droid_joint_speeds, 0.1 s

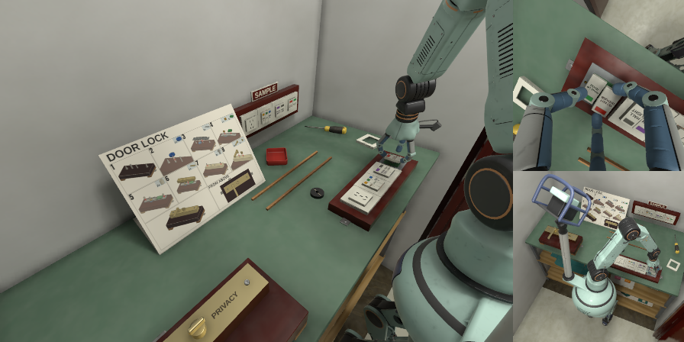R joints 43 21 125 -7 21 -132, 276 -318 72, 1 -19 -98, -11 98 -19, 48, tips 0 -27 145, 31 14 146, -31 15 146. Torso joints 288. Base. Camera 27 482 547, 65 -47 -60, -63 -78 -6

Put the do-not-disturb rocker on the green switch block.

[0.00, 0.01, 0.01, -0.02, -0.01, 0.07, 0.77, 0.000, 0.000, 0.000, 0.000, 0.000, 0.000, 0.000, 0.000, 0.000, 0.000, 0.000, 0.000, 0.00]
